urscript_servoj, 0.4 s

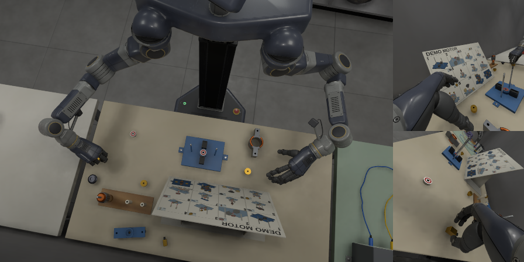R joints 73 56 -59 69 85 -94 -93, 464 -419 900, 17 -4 -99, 23 97 0, 30, tips 15 24 124, 24 70 126, 6 69 126, -10 40 66, -22 39 60. L joints 104 62 -86 104 119 -63 -27, 396 284 1013, 6 -62 -78, -88 33 -33, 96, tips 15 12 123, 21 -106 124, 4 -106 125, -13 -107 122, -28 -104 102. Torso joints 590. Base. Camera 600 30 2010, -27 -5 -96, -17 99 -1
servoj([1.2728, 0.9795, -1.0320, 1.2018, 1.4766, -1.6421, -1.6250]) # right
rq_move(175) # right
set_thumb([0.015, 0.024, 0.124]) # right
set_index([0.024, 0.070, 0.126]) # right
set_middle([0.006, 0.069, 0.126]) # right
set_ring([-0.010, 0.040, 0.066]) # right
set_little([-0.022, 0.039, 0.060]) # right
servoj([1.8211, 1.0891, -1.5050, 1.8176, 2.0769, -1.0989, -0.4772]) # left
rq_move(0) # left
set_thumb([0.015, 0.012, 0.123]) # left
set_index([0.021, -0.106, 0.124]) # left
set_middle([0.004, -0.106, 0.125]) # left
set_ring([-0.013, -0.107, 0.122]) # left
set_little([-0.028, -0.104, 0.102]) # left
set_torso([0.590])
set_base([0.000, 0.000, 0.0000])

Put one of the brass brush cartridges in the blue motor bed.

servoj([1.2755, 0.9621, -1.0495, 1.1853, 1.4686, -1.6187, -1.6501]) # right
rq_move(174) # right
set_index([0.024, 0.070, 0.125]) # right
set_little([-0.021, 0.039, 0.059]) # right
servoj([1.8214, 1.0898, -1.5044, 1.8184, 2.0773, -1.0990, -0.4763]) # left
set_base([0.000, 0.000, -0.0001])
